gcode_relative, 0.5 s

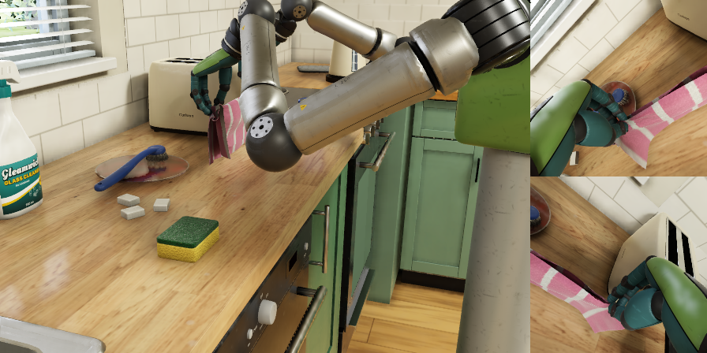R 650 -52 151, 1 1 -100, 98 21 1, 0, tips 14 37 124, 22 49 125, 5 49 125, -12 47 122, -27 49 110. L 608 151 137, 0 1 -100, -98 -20 0, 0, tips 16 -44 124, 21 -58 125, 4 -53 126, -13 -50 121, -27 -52 110. Camera -150 1097 391, 52 -79 -32, -83 -55 1

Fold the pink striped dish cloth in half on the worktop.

T2 G91 G1 X0.0 Y0.0 Z0.0 A0.0 B0.0 C0.0 S0.1
